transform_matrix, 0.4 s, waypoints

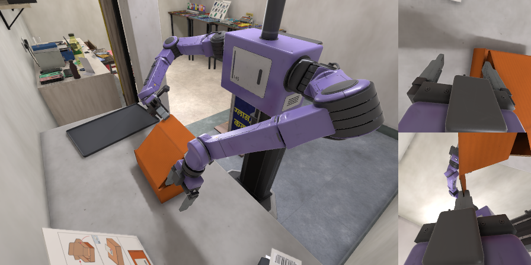R 443 -109 1002, 0 100 -1, -49 -1 -87, 2. L 548 163 888, 38 -16 -91, -2 -99 17, 94. Base. Camera 694 530 1465, -42 -66 -63, -84 54 0
right matrix: 0.872 -0.490 -0.003 0.443 -0.003 -0.012 1.000 -0.109 -0.490 -0.872 -0.012 1.002; gripper: 0.002
left matrix: 0.924 -0.019 0.382 0.548 0.047 -0.986 -0.163 0.163 0.380 0.168 -0.910 0.888; gripper: 0.094
base: 0.000 0.000 0.000

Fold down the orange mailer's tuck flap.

right matrix: 0.995 -0.096 0.001 0.421 -0.002 -0.011 1.000 -0.107 -0.096 -0.995 -0.011 0.962; gripper: 0.000
left matrix: 0.926 -0.018 0.378 0.548 0.041 -0.988 -0.147 0.164 0.376 0.151 -0.914 0.883
base: 0.001 0.000 0.000
